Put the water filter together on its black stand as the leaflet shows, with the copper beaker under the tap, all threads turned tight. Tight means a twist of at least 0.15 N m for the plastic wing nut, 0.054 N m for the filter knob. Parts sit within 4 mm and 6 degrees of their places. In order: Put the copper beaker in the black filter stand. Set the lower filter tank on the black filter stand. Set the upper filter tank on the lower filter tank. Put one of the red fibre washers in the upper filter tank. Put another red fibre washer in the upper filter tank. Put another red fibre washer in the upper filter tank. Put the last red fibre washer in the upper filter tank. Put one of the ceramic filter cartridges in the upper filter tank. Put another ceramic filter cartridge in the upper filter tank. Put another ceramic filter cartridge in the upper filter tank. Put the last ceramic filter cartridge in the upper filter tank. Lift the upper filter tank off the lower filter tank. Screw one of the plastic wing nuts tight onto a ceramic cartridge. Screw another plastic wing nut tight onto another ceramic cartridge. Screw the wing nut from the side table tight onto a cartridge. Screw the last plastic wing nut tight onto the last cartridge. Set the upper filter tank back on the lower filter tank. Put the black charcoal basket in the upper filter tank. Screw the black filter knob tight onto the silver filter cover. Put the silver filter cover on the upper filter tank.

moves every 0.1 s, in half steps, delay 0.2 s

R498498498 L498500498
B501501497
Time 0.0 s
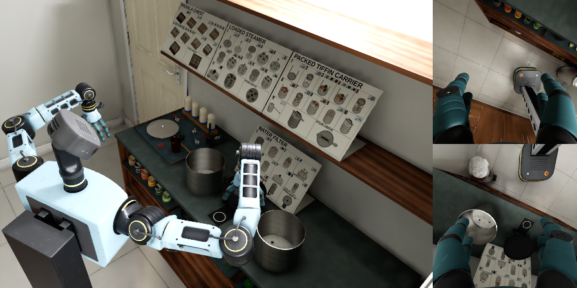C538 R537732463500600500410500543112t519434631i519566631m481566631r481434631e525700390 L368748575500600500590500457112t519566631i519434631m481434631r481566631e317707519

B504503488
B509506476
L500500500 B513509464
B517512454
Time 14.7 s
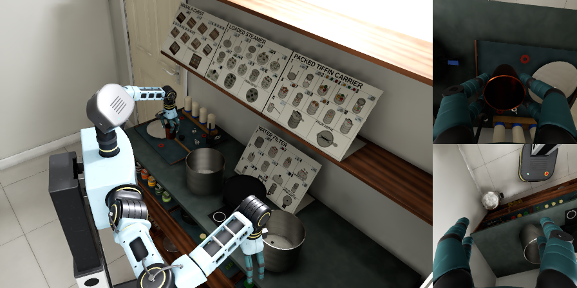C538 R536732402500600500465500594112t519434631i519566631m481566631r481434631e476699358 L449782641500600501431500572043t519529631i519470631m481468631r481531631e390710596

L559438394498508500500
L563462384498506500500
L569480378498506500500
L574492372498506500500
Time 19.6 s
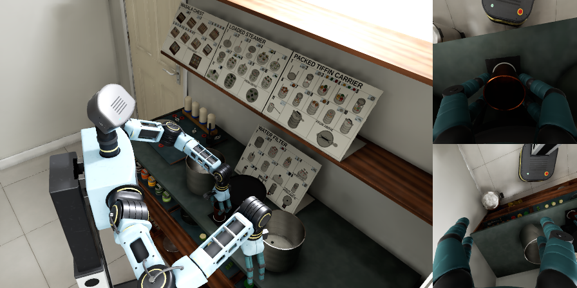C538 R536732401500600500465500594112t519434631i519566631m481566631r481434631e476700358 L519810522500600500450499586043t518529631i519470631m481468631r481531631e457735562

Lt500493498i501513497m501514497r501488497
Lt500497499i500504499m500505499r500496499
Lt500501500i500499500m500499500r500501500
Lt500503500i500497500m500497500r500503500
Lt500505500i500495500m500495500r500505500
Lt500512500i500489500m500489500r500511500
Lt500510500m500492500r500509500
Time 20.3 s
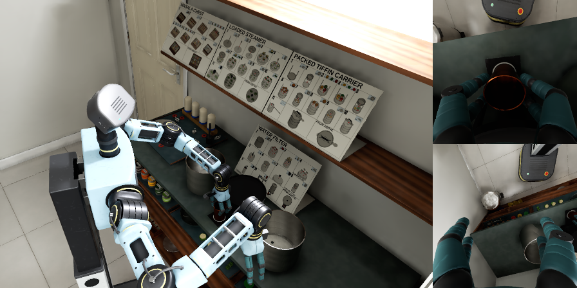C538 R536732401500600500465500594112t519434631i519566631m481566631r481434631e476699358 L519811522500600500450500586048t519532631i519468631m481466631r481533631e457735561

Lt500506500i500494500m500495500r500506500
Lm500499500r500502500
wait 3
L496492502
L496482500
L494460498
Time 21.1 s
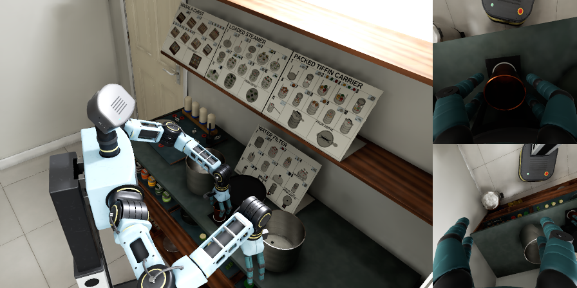C538 R536732401500600500465500594112t519434631i519566631m481566631r481434631e476700358 L519811522500600500450500586067t519542631i519459631m481458631r481542631e457735561

L490442496
L482422497
L472410503498502498500
L463406525496504498500
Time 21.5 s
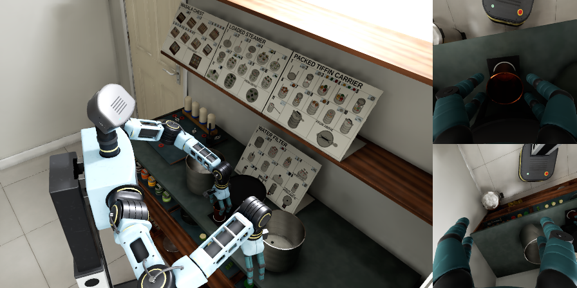C538 R536732401500600500465500594112t519434631i519566631m481566631r481434631e476700358 L519806521500600500450500586067t519542631i519459631m481458631r481542631e457733563

L459410551494506498500
L460416583492508498500
L463422605490510498500
L467424621488512496500
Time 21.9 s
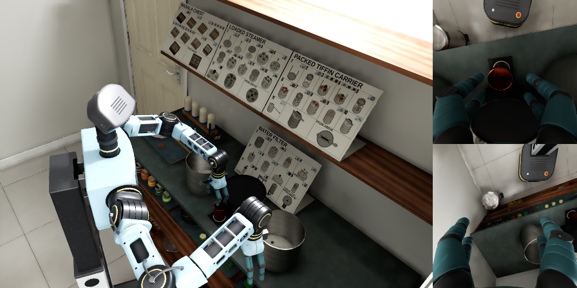C538 R536732401500600500465500594112t519434631i519566631m481566631r481434631e476700358 L514791524502600499451502587067t519542631i519459631m481458631r481542631e453727572

L468428627488512496500
L468434625490512496500
L469442621490512496500
L468458623490512498500e427470540
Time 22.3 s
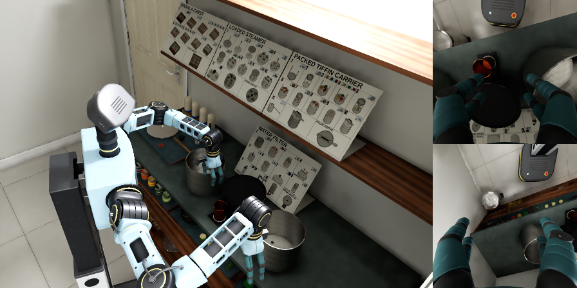C538 R536732401500600500465500594112t519434631i519566631m481566631r481434631e476700358 L509778542504600492457509590067t519542631i519459631m481458631r481542631e440722585

L466476629490510498500
L466500635490510498500
L466520637488512496500
L466532639488512496500
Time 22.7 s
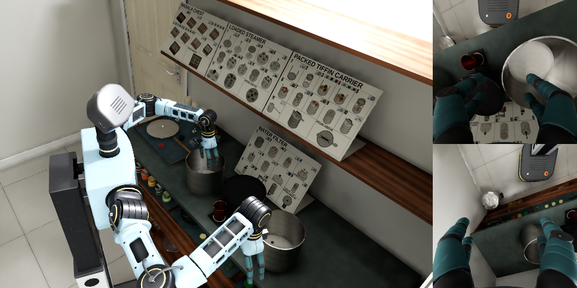C538 R536732401500600500465500594112t519434631i519566631m481566631r481434631e476700358 L504770563506599486464515592067t519542631i519459631m481458631r481542631e427717593

L466538639490512496500
L468536629492510496500
L471534615492510496500
L478524587
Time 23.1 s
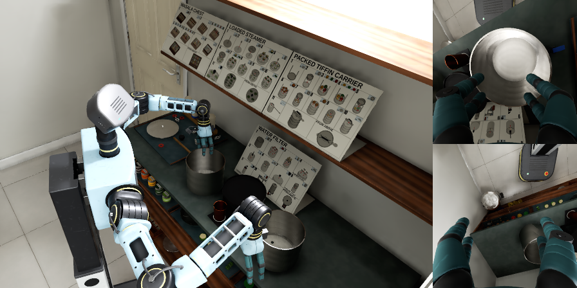C538 R536732402500600500465500594112t519434631i519566631m481566631r481434631e476700358 L498774586507597478470523593067t519542631i519459631m481458631r481542631e418717596

L482518560496504498500
L491508530500502500500
L494504512
hold
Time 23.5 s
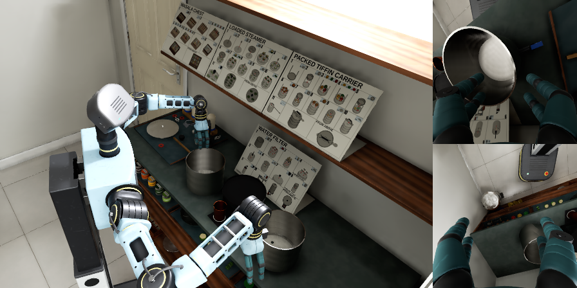C538 R536732402500600500465500594112t519434631i519566631m481566631r481434631e476700358 L494779603508596473475528593067t519542631i519459631m481458631r481542631e417718596

hold
L498498500500500500500
hold
hold
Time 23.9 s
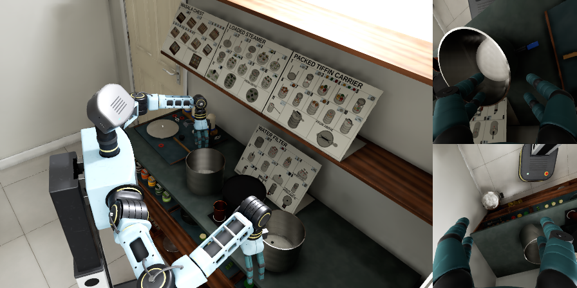C538 R536732402500600500465500594112t519434631i519566631m481566631r481434631e476700358 L494779605507596474475527593067t519542631i519459631m481458631r481542631e417718596

L498500498
hold
hold
L498500496
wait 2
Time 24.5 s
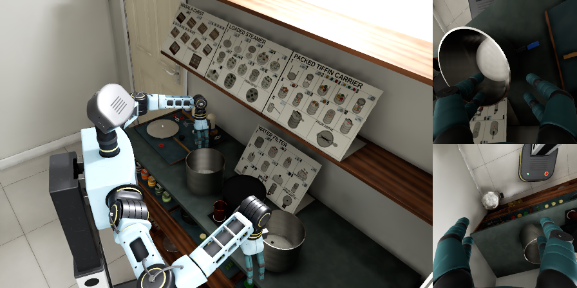C538 R536732402500600500465500594112t519434631i519566631m481566631r481434631e476700358 L494779605507596473475528593067t519542631i519459631m481458631r481542631e417718596

hold
L498510498t500494500i500505500m500505500r500495500
L498526500t500487501i500512500m500512500r500488500
L498548500t500487500i500512500m500512500r500488500
L498568502t500488500i500512500m500512500r500488500
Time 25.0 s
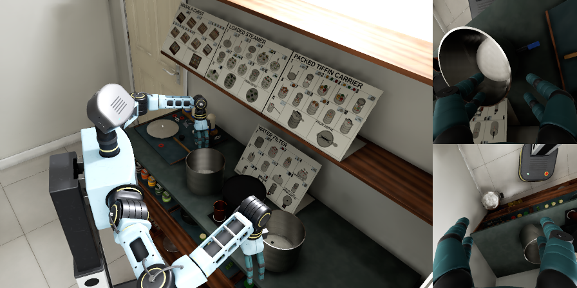C538 R536732402500600500465500594112t519434631i519566631m481566631r481434631e476700358 L494780604507596473475528593066t519541631i519459631m481459631r481542631e417718596

L498578500t500498500i500503500m500503500r500497500
L498582500t500495499i500508498m500509498r500492498
L498580500t500499500i500502500m500502500r500498500
L498576500t500494499i500508499m500508499r500492499
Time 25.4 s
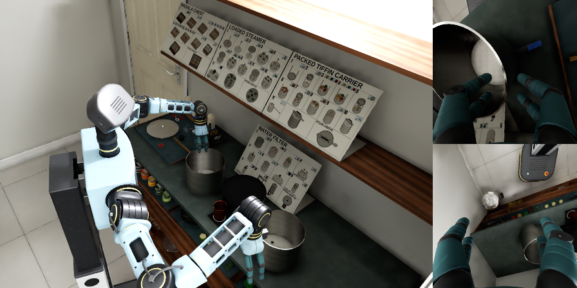C538 R536732402500600500465500594112t519434631i519566631m481566631r481434631e476700358 L494790604507596473476528593039t519527631i519472631m481471631r481529631e419722594

L496562500t500499501i500501501m500502501r500498501
L496542500t500497499i500505499m500506499r500495499
L498522498t500501501i500499501m500499501r500501501
Lm500499500
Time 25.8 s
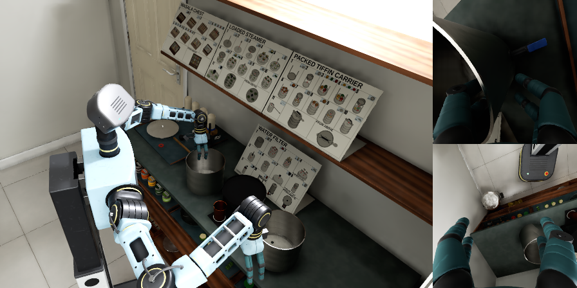C538 R536732402500600500465500594112t519434631i519566631m481566631r481434631e476700358 L494803605507596473475528593030t519523630i519477630m481476631r481524630e422727592

hold
Li500499500
hold
hold
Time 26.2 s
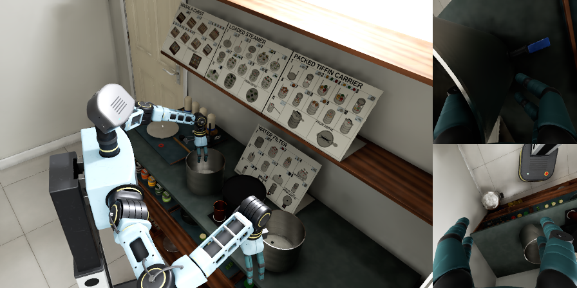C538 R536732402500600500465500594112t519434631i519566631m481566631r481434631e476700358 L494806604507596473475528593032t519525631i519476631m481476631r481525631e423728592

hold
L498498500
L498496502
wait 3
Lt500494500i500505500m500504500r500494500
hold
Lt500494499m500504500
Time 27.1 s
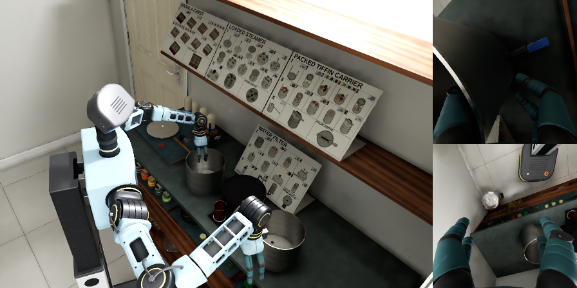C538 R536732402500600500465500594112t519434631i519566631m481566631r481434631e476700358 L494806605507596473475528593032t519524631i519476631m481476631r481525631e423728592

Lt500494499i500505500m500504500r500494499
Lt500494500i500505500m500504500r500494500
Li500505500m500504500r500494500
Lt500496500i500505500m500504500r500495500
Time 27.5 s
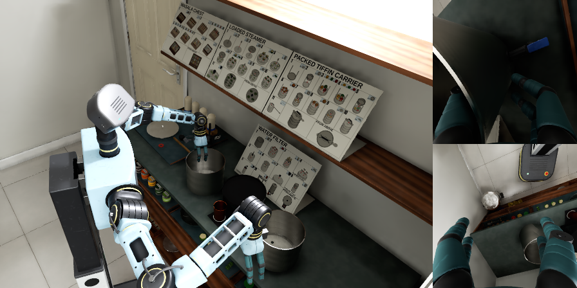C538 R536732402500600500465500594112t519434631i519566631m481566631r481434631e476700358 L494806605507596473475528593019t519517631i519482631m481481631r481518631e423728592

Lt500495500i500505500m500504500r500495500
Lt500495500i500505500m500504500r500495500
Lt500495500i500505500m500504500r500495500
Lt500495500i500505500m500504500r500495500
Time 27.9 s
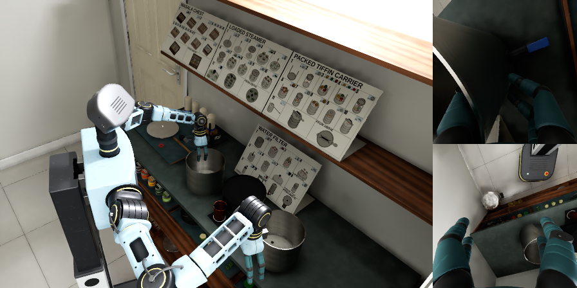C538 R536732402500600500465500594112t519434631i519566631m481566631r481434631e476700358 L494806605507596473475528593007t519511631i519487631m481485631r481512631e423728592

Lt500500499i500502500m500504500r500495500
Lt500489494i500516492m500515493r500484492
Lt500478486i500532478m500530481r500470478
Lt500471480i500541466m500539469r500461465
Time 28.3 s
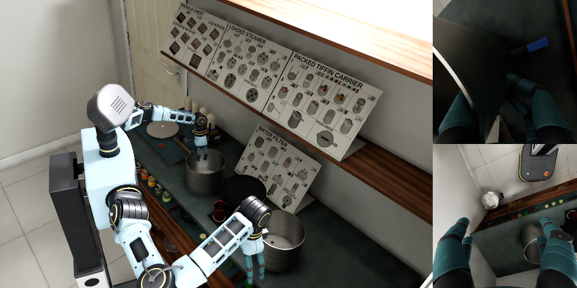C538 R536732401500600500465500594112t519434631i519566631m481566631r481434631e476700358 L494806605507596474475527593002t519508631i519490631m481489631r481507632e423728592

hold
Lt500474482i500539467r500463468
Lt500474483
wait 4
L496496498
hold
hold
hold
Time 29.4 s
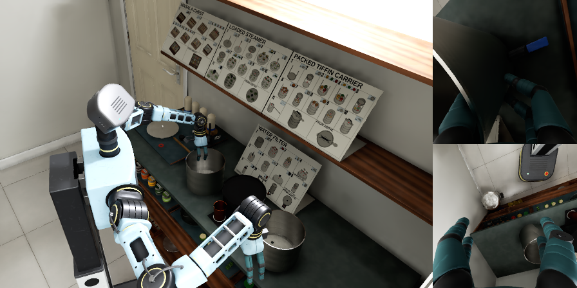C538 R536732402500600500465500594112t519434631i519566631m481566631r481434631e476700358 L494806605507596474475527593000t519505629i519492630m481491630r481504630e423728592

L498492498
L498486498
L498474498
L498462498498504500500
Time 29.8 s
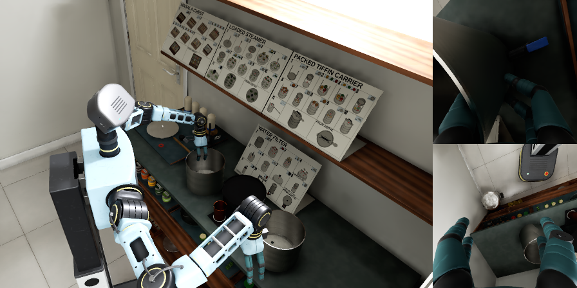C538 R536732402500600500465500594112t519434631i519566631m481566631r481434631e476700358 L494806605507596474475527593000t519505629i519492630m481491630r481504630e422728592

L500452494498512498500t500475484i500539466
L502450488496524498500
L507452480496540500500
L511460472496554500500
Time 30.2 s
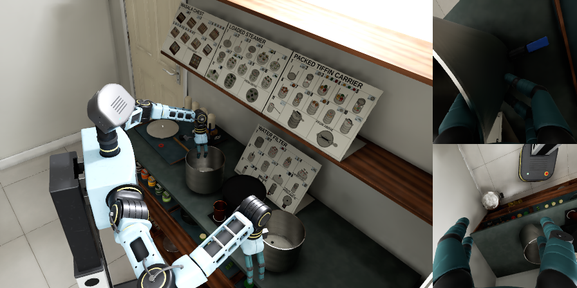C538 R536732402500600500465500594112t519434631i519566631m481566631r481434631e476700358 L494800604506597475479526594000t519505629i519492630m481491630r481505630e421726593

L515468466498566500500
L517474462496570500500
L515476462496574500500
L515476462496574502500
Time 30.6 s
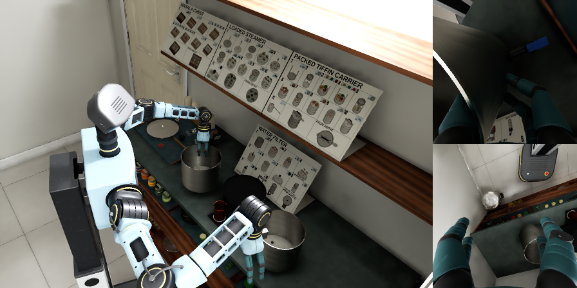C538 R536732402500600500465500594112t519434631i519566631m481566631r481434631e476700358 L496794600498597474509526596000t519505629i519492630m481491630r481505630e425724592

L515476460498576500500
L517478460498578502500
L515478460498578502500
L515478462498578502500
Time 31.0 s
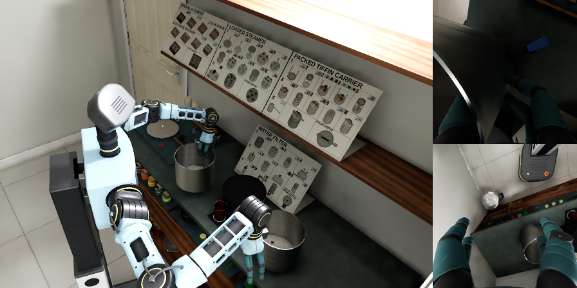C538 R536732402500600500465500594112t519434631i519566631m481566631r481434631e476700358 L499791594487597478549526583000t519505629i519493630m481491630r481505630e432724589

L515476462498576502500
L515478462498574502500
L513476460498574502500
L513478460498574502500
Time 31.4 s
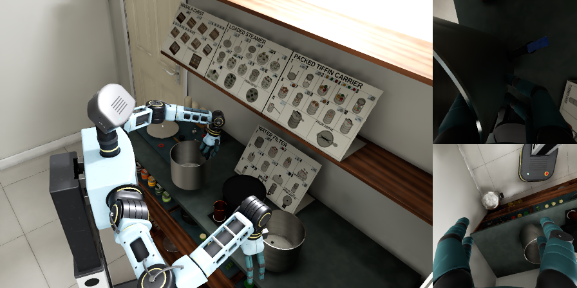C538 R536732402500600500465500594112t519434631i519566631m481566631r481434631e476700358 L502788588478597486581526553000t519505629i519493630m481491630r481505630e438722586

L513478460498574504500i500539465m500538469
L513478462498574504500
L513478462498574506500e527484481
L513478464498570504500e525484483
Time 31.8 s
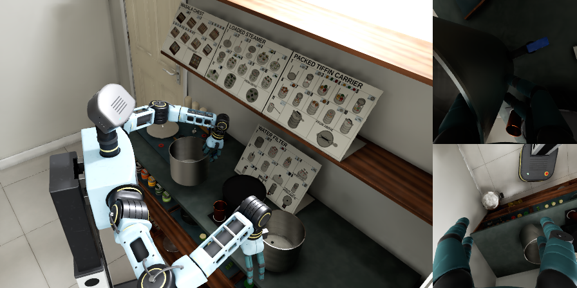C538 R536732402500600500465500594112t519434631i519566631m481566631r481434631e476700358 L505785582474597496596526513000t519505629i519493630m481492630r481505630e442721584

L509484474500548504500e516488486
L502490486500524504500t499476485r500464469e510494490
Le508496492
hold
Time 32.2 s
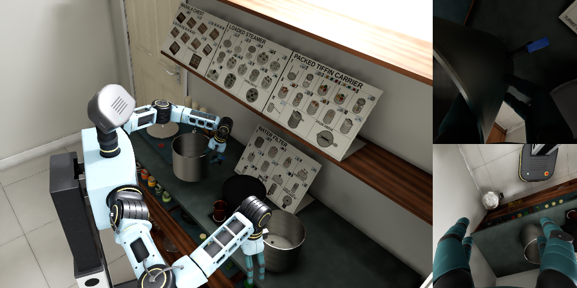C538 R536732401500600500465500594112t519434631i519566631m481566631r481434631e476700358 L507783577474596506594527478000t519505629i519493630m481492630r481505630e446719582

hold
L496496500502500504500
hold
L500492492502514504500
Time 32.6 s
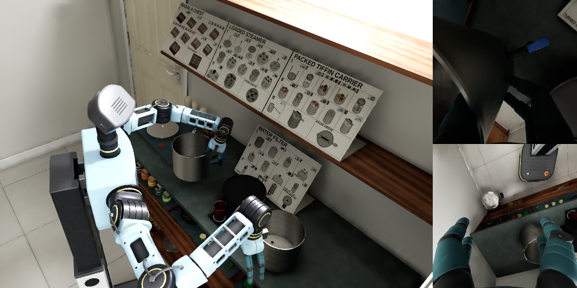C538 R536732402500600500465500594112t519434631i519566631m481566631r481434631e476700358 L507783576474596506593527477000t518505629i519493630m481492630r481505630e446718582

L505486480502536502500
L509480470502558502500
L511478464502570502500
L513478462500574502500
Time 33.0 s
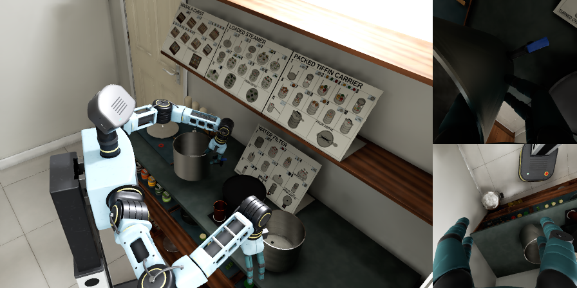C538 R536732402500600500465500594112t519434631i519566631m481566631r481434631e476700358 L508782575474596509590527466000t518505629i519493630m481492630r481505630e447718581

L513478462500574504500
L511478464502574504500
L511478464502574502500
L511478464502574502500
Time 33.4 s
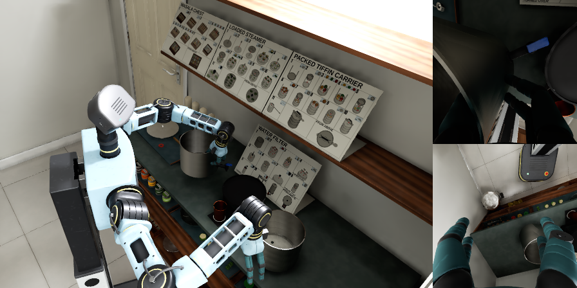C538 R536732401500600500465500594112t519434631i519566631m481566631r481434631e476700358 L511779569480596519568527432000t518506629i519493630m481492630r481505630e448716581

L511478464502574502500
L511478464502574502500
L511478464502574500500
L511478464502576500500t500476486m500538468
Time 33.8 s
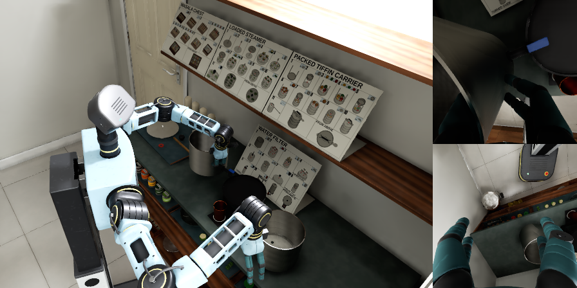C538 R536732401500600500465500594112t519434631i519566631m481566631r481434631e476700358 L514776563490596526532527409000t518506629i519493630m481492630r481505630e449714580

L511480462502578500500
L513482462502578500500
L513484462502578500500
L513488462502576500500
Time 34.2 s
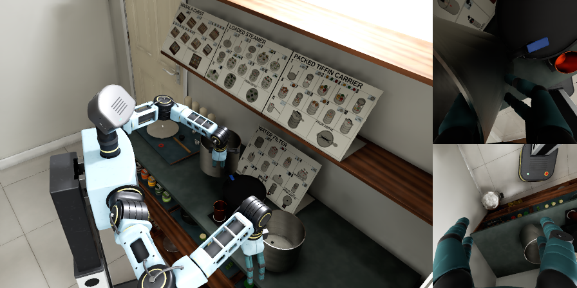C538 R536732401500600500465500594112t519434631i519566631m481566631r481434631e476700358 L516773557502596527489527404000t519506629i519493630m481492630r481505630e449712580

L511492462502576500500i500540464
L513496462502574500500
L513496462502574498500
L513496462502574498500
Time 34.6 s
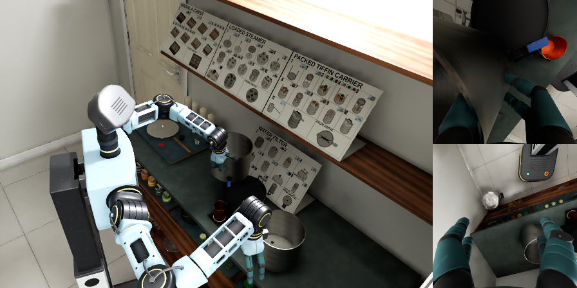C538 R536732401500600500465500594112t519434631i519566631m481566631r481434631e476700358 L519772550513596523448526419000t519506629i519493630m481492630r481505630e449711581

L513494462502574498500
L513494464500572498500
L511494468500568498500
L509496474500556496500
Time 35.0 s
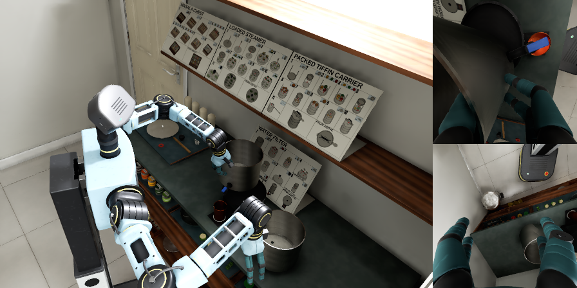C538 R536732401500600500465500594112t519434631i519566631m481566631r481434631e476700358 L523772544521597515418526448000t519506630i519493630m481492630r481505630e449711580

L507496482500540496500
L502496488500524496500
hold
L496494500500504494500
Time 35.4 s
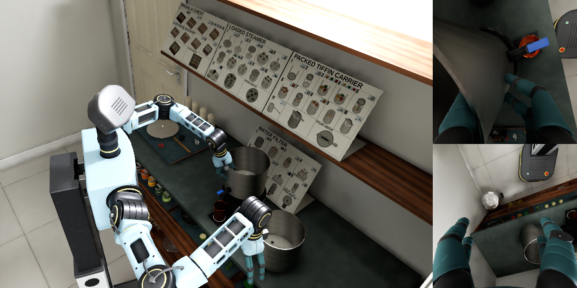C538 R536732401500600500465500594112t519434631i519566631m481566631r481434631e476700358 L525772539525597507406526476000t519506630i519493630m481492630r481505630e449711580

hold
L496494502
L496496500500500494500
hold
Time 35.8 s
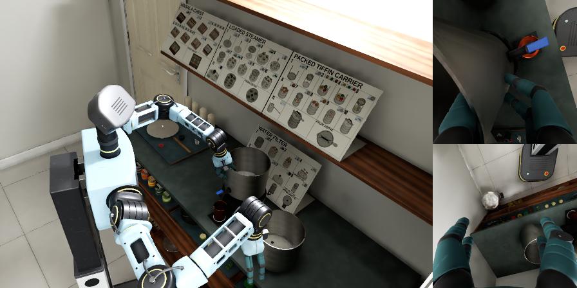C538 R536732401500600500465500594112t519434631i519566631m481566631r481434631e476700358 L525772539526596506406526479000t519506630i519493630m481492630r481505630e449711580

hold
L498502502
L498508502
L498518504498502496500
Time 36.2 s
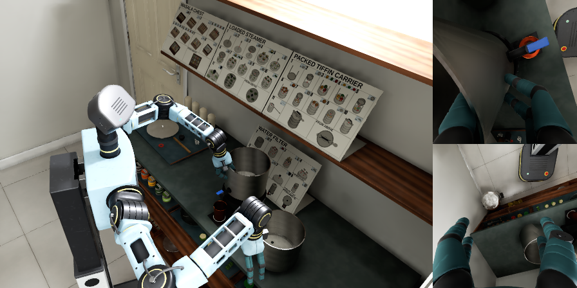C538 R536732401500600500465500594112t519434631i519566631m481566631r481434631e476700358 L525772538527596506406527479000t519506630i519493630m481492630r481505630e449711581

L496524504498502494500
L496524504
L496518504
hold
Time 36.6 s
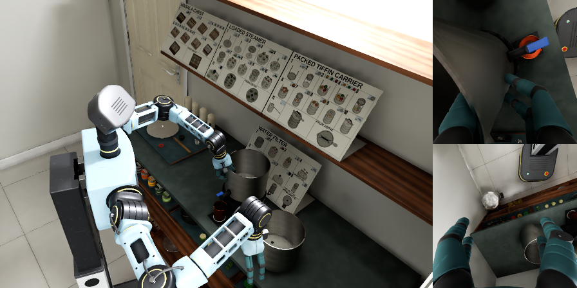C538 R536732401500600500465500594112t519434631i519566631m481566631r481434631e476700358 L525776539527596505406528479000t519506630i519493630m481492630r481505630e448713581

hold
hold
L496496500
hold
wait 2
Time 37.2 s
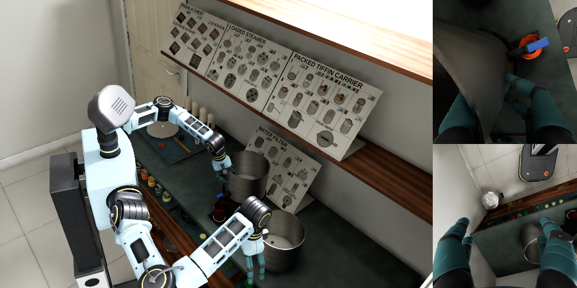C538 R536732401500600500465500594112t519434631i519566631m481566631r481434631e476700358 L525778539528596505406528479000t519506630i519493630m481492630r481505630e448714581

hold
L496496502
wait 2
L496498504t500477486i500540463m500538467
L496502504
L496506504
L496508502
L496510502
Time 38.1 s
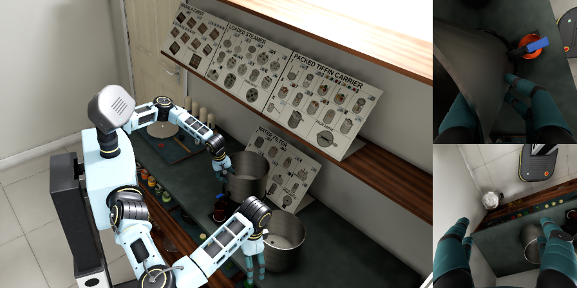C538 R536732401500600500465500594112t519434631i519566631m481566631r481434631e476700358 L525779539528596505406528479000t519506630i519493630m481492630r481505630e448714581

L496510502
L496510502
L496512502
L496496502
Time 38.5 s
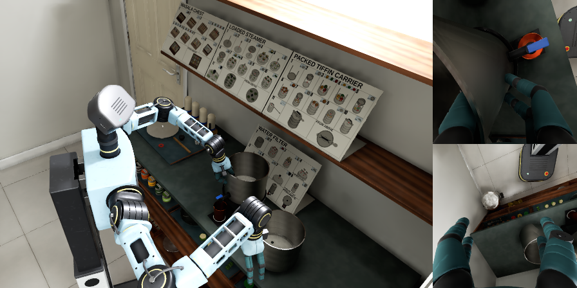C538 R536732401500600500465500594112t519434631i519566631m481566631r481434631e476700358 L525781540528596505406528480000t519506630i519493630m481492630r481505630e448715581

hold
hold
hold
hold
